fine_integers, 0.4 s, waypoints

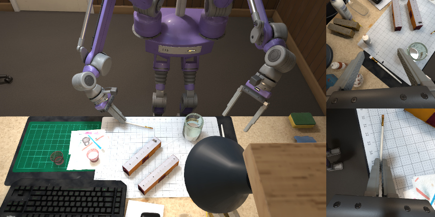R 498 -284 21, 18 56 -81, 95 -30 0, 4. L 648 125 227, 40 -45 -80, -74 -67 0, 78. Camera 1139 -176 916, -62 6 -78, 4 100 5
49768,-28392,2052,-21672,-15877,-6997,433,64839,12466,22717,25162,-11238,8465,7769

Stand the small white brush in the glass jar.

51844,-21499,13582,-20314,-22023,-6372,0,64816,12467,22724,25154,-11242,8463,7769
